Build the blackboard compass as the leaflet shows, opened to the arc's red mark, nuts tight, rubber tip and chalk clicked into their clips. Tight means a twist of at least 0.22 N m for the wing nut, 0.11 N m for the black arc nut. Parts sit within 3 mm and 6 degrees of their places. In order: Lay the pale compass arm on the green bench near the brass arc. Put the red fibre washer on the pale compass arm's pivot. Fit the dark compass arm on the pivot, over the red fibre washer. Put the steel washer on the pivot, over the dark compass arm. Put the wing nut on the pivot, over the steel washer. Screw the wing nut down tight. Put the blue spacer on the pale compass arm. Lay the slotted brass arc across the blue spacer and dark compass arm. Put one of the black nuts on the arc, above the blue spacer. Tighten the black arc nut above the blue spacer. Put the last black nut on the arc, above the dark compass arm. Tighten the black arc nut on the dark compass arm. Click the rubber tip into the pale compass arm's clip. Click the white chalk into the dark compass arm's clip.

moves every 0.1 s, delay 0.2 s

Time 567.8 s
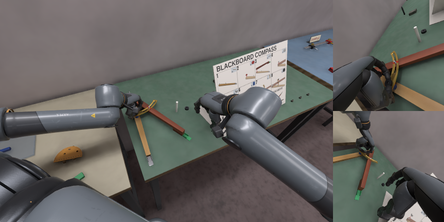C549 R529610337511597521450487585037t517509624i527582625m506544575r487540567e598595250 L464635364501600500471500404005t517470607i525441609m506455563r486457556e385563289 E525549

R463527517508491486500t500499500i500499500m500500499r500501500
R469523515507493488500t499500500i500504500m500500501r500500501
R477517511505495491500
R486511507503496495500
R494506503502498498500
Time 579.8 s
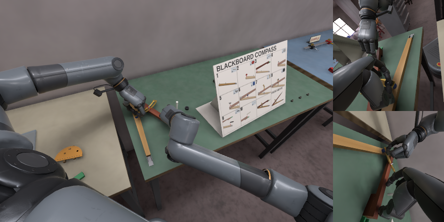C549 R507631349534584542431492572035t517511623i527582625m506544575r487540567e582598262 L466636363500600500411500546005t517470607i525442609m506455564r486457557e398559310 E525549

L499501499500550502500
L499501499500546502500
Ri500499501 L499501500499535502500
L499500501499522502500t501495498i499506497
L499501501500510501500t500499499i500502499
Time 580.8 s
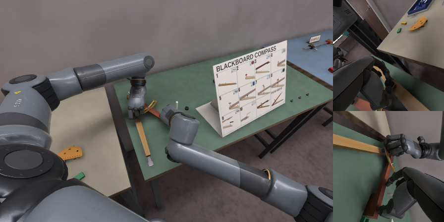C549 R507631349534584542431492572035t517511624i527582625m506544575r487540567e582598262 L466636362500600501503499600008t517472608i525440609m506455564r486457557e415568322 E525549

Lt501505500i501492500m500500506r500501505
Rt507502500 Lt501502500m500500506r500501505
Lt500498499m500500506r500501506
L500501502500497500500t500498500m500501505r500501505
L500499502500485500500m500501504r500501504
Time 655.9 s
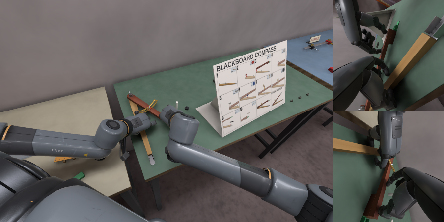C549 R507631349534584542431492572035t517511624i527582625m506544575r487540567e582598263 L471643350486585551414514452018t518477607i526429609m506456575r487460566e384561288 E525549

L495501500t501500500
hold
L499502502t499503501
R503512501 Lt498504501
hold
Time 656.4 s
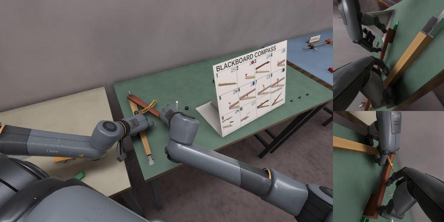C549 R507631349534584542431492572035t517511623i527582625m506544575r487540567e582598263 L469643349486585551414514452016t519475607i526429609m506456575r487460566e384559287 E525549

L499501501t499504501
L500498502
L501494502
L501486502t500499500
L500480501
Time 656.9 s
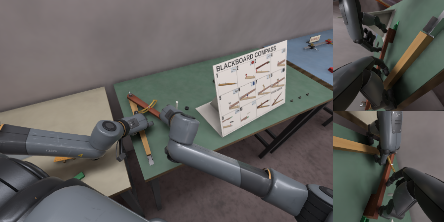C549 R507631349534584542431492572035t517511623i527582625m506544575r487540567e582598263 L469642349486585551414514452021t517480608i526429609m506456575r487460566e384557287 E525549

L500482501
Ri500501499 L501487501
R503512501 L501493501
hold
hold
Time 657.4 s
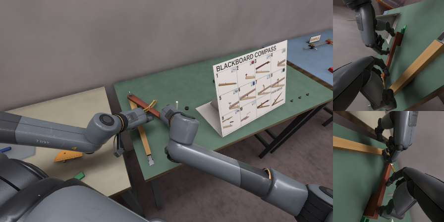C549 R507631349534584542431492572035t517511623i527582624m506544575r487540567e582598263 L469633349486585551414514452020t517479608i526429609m506456575r487460566e385546289 E525549

Rt508501501i500500501
L500501502
L500499505498498499500
L500497509496495497500
Rt508501500 L501495514493491495500
L501492518490487494500
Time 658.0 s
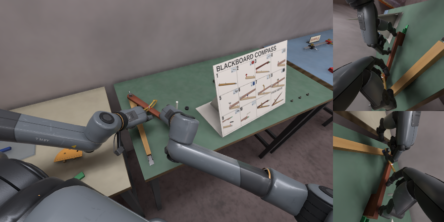C549 R507631349534584542431493572035t517511624i527582625m506544575r487540567e582598263 L469633350486586549415515449020t517479608i526429609m506456575r487460566e385546289 E525549

L500489523487483492500
L500486527486481491500t500501500
L500486529485480490500
L500487528485480490500
L501488527486484491500
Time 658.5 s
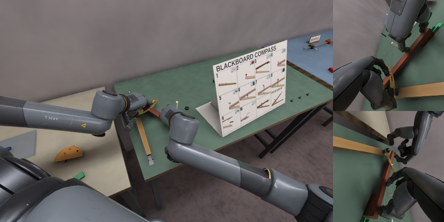C549 R507631349534584542431492572035t517511623i527582625m506544575r487540567e582598263 L469627361488596525435512425020t517479608i526429609m506456575r487460566e387544293 E525549

L504489526487491492500
L507491524490501495500
L510492522494510497500
L514494520497518498500
L516495519498524500500
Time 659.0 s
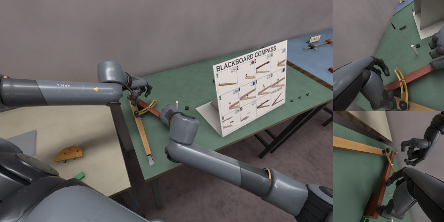C549 R507631349534584542431492572035t517511623i527582625m506544575r487540567e582598263 L473620374499600501446500416020t517479608i526429609m506456575r487460566e390549300 E525549

L517496519500527500500
L517496519500528500500
Ri500500501 L518496518500528500500
L520497516500528500500
L522499512500528500500
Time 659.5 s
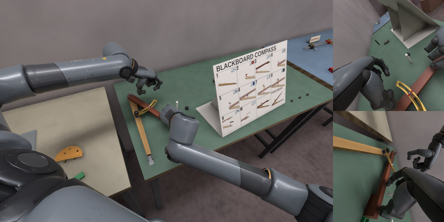C549 R507631349534584542431492572035t517511623i527582625m506544575r487540567e582598263 L481617382500600500415500447020t517479608i526429609m506456575r487460566e396555308 E525549

L524501509500528500500
L527502507500528500500
L529504505500528500500
Ri500500499 L529505503501528500500
L529505502501528500500
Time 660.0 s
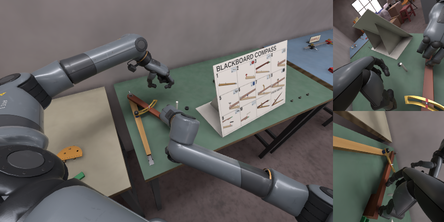C549 R507631349533584542430492571035t517511623i527582626m506544575r487540567e582598263 L496617387500600499400500502020t517479608i526429609m506456575r487460566e416568323 E525549

L530505503500527501500
L530505503500527501500
L530507500500525500500
L528510498500522500500
L525515495500517500500
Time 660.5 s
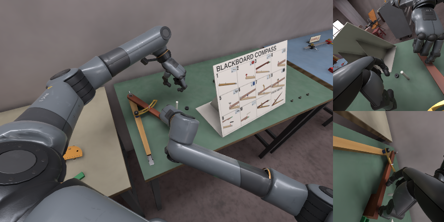C549 R507631348534584542431493572035t517511623i527582625m506544575r487540567e582598263 L512619386500600500414500550020t517479608i526429609m506456575r487460566e441570331 E525549

L522519491499511499500
Ri500500501 L518524489e513507499
L514526489499500499500e504509498
L510525491499499499500
L506521494
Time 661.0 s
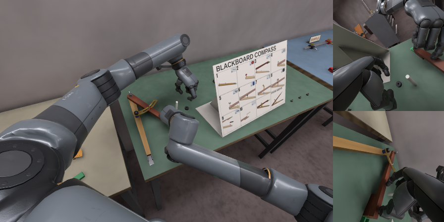C549 R507632349534584542431492572035t517511623i527582625m506544575r487540567e582598263 L523629381501600498424502565020t517479608i526429609m506456575r487460566e453572332 E525549

L504515498
Rt508502501 L501511500499500500500
hold
hold
hold
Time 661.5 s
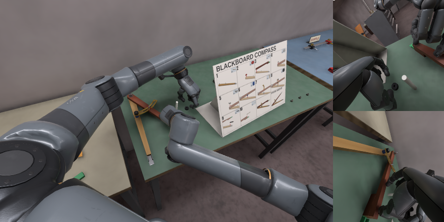C549 R507631349534584542431492571035t517511624i527582625m506544575r487540567e582598263 L525636379501600497424503564020t517479608i526429609m506456575r487460566e454575331 E525549

L501505502t500499500
Rt508501500 L501510502i500501500
Ri500500499 L501515502500500499500t501497499i500503499m500500499
L501517502t500498500i500502500
L501515502t500498499i500502499
L501512501t500496499i499504499m500500498r500500498
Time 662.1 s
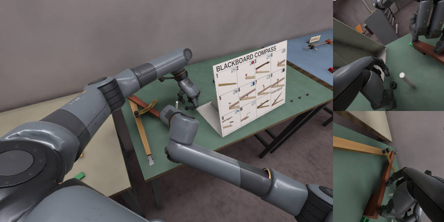C549 R507631348534584542431492572035t517511624i527582625m506544575r487540567e582598263 L525641379502600497424503565018t517478608i526430609m506456575r487460566e457577330 E525549

Rt508501500 L500509501t500501500i500501500m500500501r500500501
L500507501t501498499i500503499m500500499r500500499
Ri500499501 Lt500501501i500498501m500500501r500500501
Lt500500501
Lt500499501i500502501m500500501
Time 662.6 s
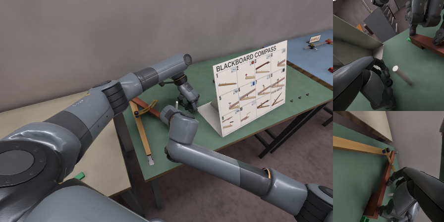C549 R507632349534584542431493572035t517511623i527582624m506544575r487540567e582598263 L525645379502600498424503564014t518475606i526434608m506456574r487460566e458578329 E525549

Lt500496501i500505500
Lt500495501
Rt508501501 Li500505500
Lt500497500i500505500
Li500505500
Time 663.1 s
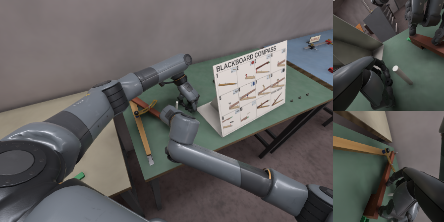C549 R507632349534584542431492571035t517511623i527582625m506544575r487540567e582598263 L525645379502600498424503565009t517472607i525437609m506456575r487460566e458578329 E525549

Lt500501500i500501499
Lt500498499i500503498m500500498r500500499
Lt501494498i500506496m500500497r500500497
Lt501492497i500507496m500500497
Lt501492497i499509496m500500497r500500497
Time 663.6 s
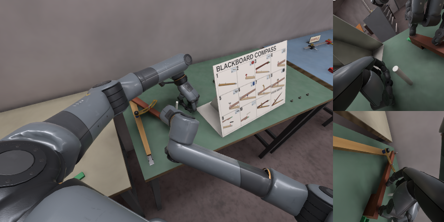C549 R507631349534584542431492572035t517511624i527582625m506544575r487540567e582598263 L525645379502600498424503565006t517471607i525440608m506456574r487460566e458578329 E525549

L501501501t501492498m500500497r500500497
L501498501m500500497r500500497
L500492502m500500497r500500497
L500487502
L500486501m500500497r500499497
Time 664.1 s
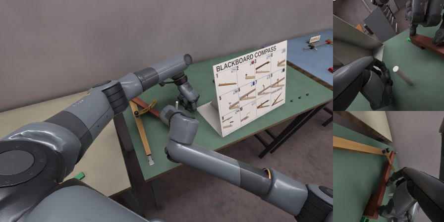C549 R507631349534584542431492572035t517511624i527582625m506544575r487540567e582598263 L525644379502600498424503565005t517470607i525441609m506456569r487460561e457578329 E525549

Rt508501500 L500488501
L500493502m500500497
Lm500499498r500499499
hold
hold
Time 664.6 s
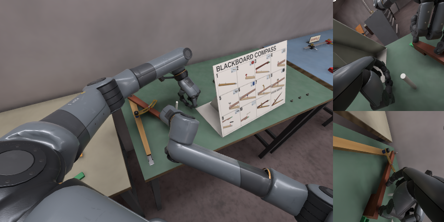C549 R507631349534584542431492572035t517511624i527582625m506544575r487540567e582598263 L525638379502600498424503565005t517471607i525441609m506456565r487459558e455577330 E525549

L498501505499496500500
L494501510499492500500
L489501517500486500500
L486500523500481500500
L481499528500476500500e479497501
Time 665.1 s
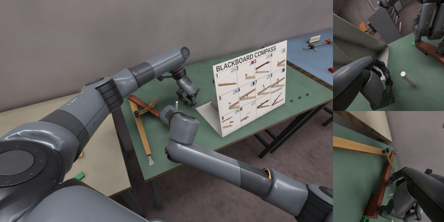C549 R507631349534584542431492572035t517511623i527582625m506544575r487540567e582598263 L523637382503600498417504555006t517471607i525441609m506455564r487458557e453577330 E525549

L478498531500473500500
L473498528500471501500
Ri500500499 L470497523500471501500
L467496517501471500500
L465496512501471500500
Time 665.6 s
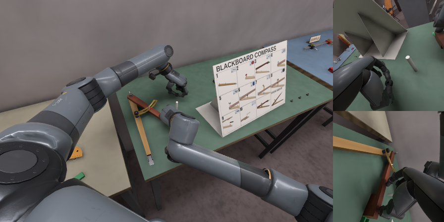C549 R507632348534584542431492572035t517511623i527582625m506544575r487540567e582598263 L510636396502600499400502508006t517471607i525441609m506455564r487458557e438576329 E525549

Ri500499500 L463497505500471500500e452492484
L463496499499471500500
Ri500499501 L464496492499471501500
L467496486500471501500
L471497480500471500500
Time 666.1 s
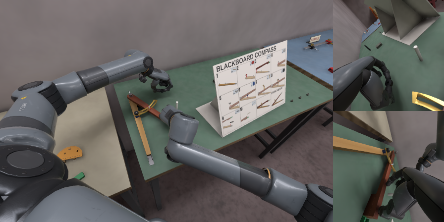C549 R507632349534584542431493572036t517511623i527582624m506544575r487540567e582598263 L490633398501600501411501455006t517470607i525441609m506455564r487458557e413571319 E525549

L475498475499471500500
Rt508502501 L479498471499471500500
L483498469499471500500
L487499470499474500500
L490499475499478500500
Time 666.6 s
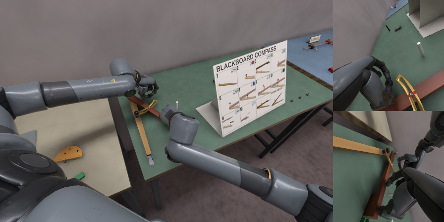C549 R507632349534584542431492572035t517511624i527582625m506544575r487540567e582598263 L477630383500600501447501415006t517470607i525441609m506455564r487458557e395563306 E525549

L493500482499483500500
L496501489500489500500
Rt508501500 L499501496500495500500
hold
hold
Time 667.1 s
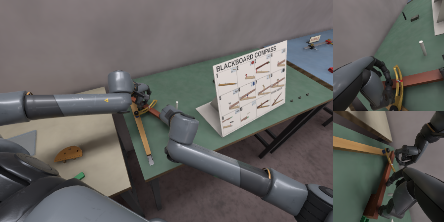C549 R507632349534584542431493572035t517511624i527582625m506544575r487540567e582598263 L473630374500600501471501404006t517471607i525441609m506455564r487458557e391562301 E525549

hold
L503503502499500500500
L507505502
L510507503499500500500
L511508503
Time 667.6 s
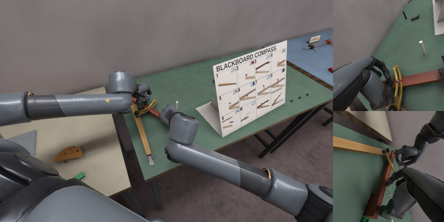C549 R507632349534584542431492572035t517511624i527582625m506544575r487540567e582598263 L474630374500600500471500404006t517470607i525441609m506455564r487458557e392564302 E525549

L507508503499500500500
L503506502
hold
hold
hold
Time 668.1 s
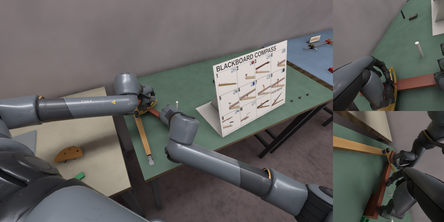C549 R507632349534584542431492572035t517511624i527582625m506544575r487540567e582598263 L477633374500600499471500404006t517470607i525441609m506455564r487458557e394568303 E525549

L500503502
L500505502
L500507501
L500508501
L500508501
L500507502
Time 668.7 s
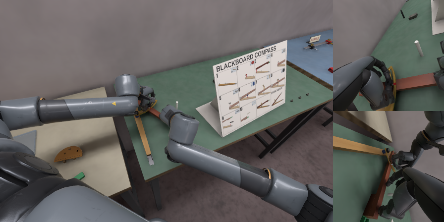C549 R507632349534584542431492572035t517511624i527582625m506544575r487540567e582598263 L477634374500600500471500404006t517470607i525441609m506455564r487458557e394569303 E525549

hold
hold
L500503501499509501500
L501503501499519501500
L502503501499529500500
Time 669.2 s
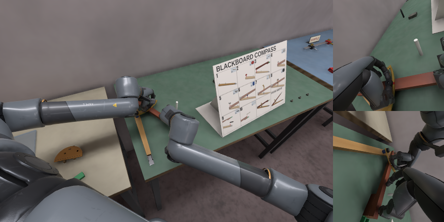C549 R507632349534584542431492572035t517511623i527582625m506544575r487540567e582598263 L478636374500600500470500405006t517471607i525441608m506455564r487458557e395570303 E525549

L502503501499538500500e499471506
L502503501499540500500
L501502501500537500500t502491497i499509497r500499499
L501502501500535500500
L501502501500536501500
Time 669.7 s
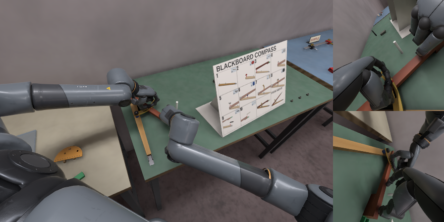C549 R507631349534584542431492572035t517511623i527582625m506544575r487540567e582598263 L478636374499600500417499444005t516470607i525442608m506455564r486458557e395557306 E525549

L501502500499539501500
L502502500499541500500
L502502499499546500500
L501502499500550500500
L501502499500552500500
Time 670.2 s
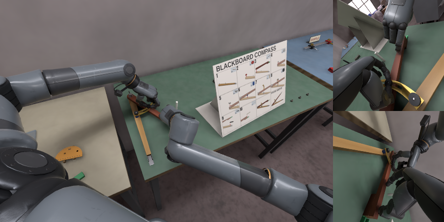C549 R507631349534584542431492572035t517511623i527582625m506544575r487540567e582598263 L479636374499600500401499515005t516470607i525442609m506455564r486457556e403564314 E525549

L500503498500553501500e539513524
L500503498500553501500e540502524
L499503498500552501500
L498503498500552501500
L498503499500552502500e531498512
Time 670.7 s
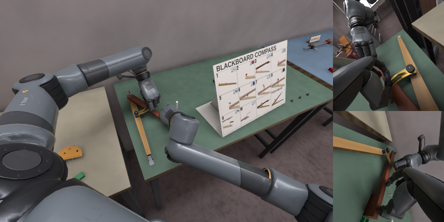C549 R506631348534584542431492571035t517511623i527582625m506544575r487540567e582598263 L480635372501600501457499590005t516470607i525443609m506455564r486457556e423569326 E525549

L498503499500551502500e525484512
L497503499501548501500e516479510
L497503500500538501500e509483505
L497503500500526501500t503492497i500506497
L498503500500514501500t501497499i500502499
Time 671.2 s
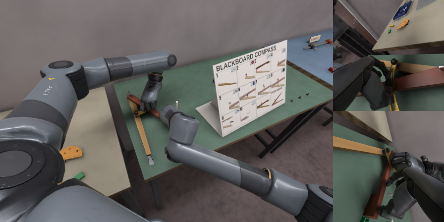C549 R506631348534584542430492571035t517511623i527582625m506544575r487540567e582598263 L479635372501600500542499591005t516471608i525443609m506455564r486457556e435563332 E525549

Lt500501500i500499500
Rt509501500 Li500499500
Lt500502500i500498500
Lt500502500i500498500
Lt500506501i501493500m500500502r500501502
Ri500500501 L499502502t501507500i501491500m500501505r500501505
